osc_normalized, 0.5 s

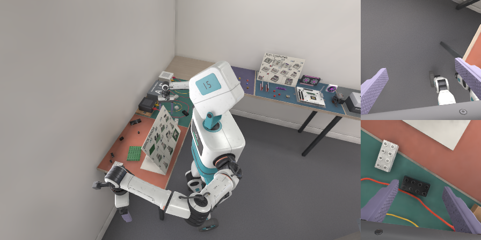R 227 -566 877, 2 17 -99, 99 -11 1, 84. L 532 256 1148, 0 0 -100, 0 -100 0, 128. Base. Camera 400 601 2029, -17 -67 -73, -98 21 4

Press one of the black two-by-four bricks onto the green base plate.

[-0.025, 0.005, -0.077, 0.011, 0.008, -0.280, -0.31, 0.000, 0.000, 0.000, 0.000, 0.000, 0.000, -1.00, 0.000, 0.000, 0.000]
